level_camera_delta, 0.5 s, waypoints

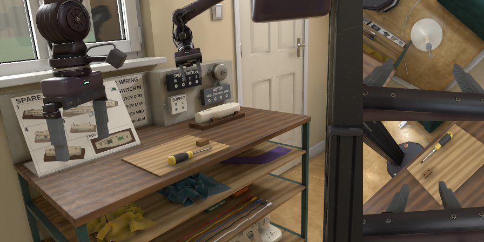R 30 171 1303, 11 80 -59, -99 10 -4, 55. L -190 171 554, 0 100 0, -34 0 -94, 110. Base. Camera 1182, -2 26 97, 100 8 0

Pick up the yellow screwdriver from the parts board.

R445454399482485510500 L500500500500500500500 B500500500
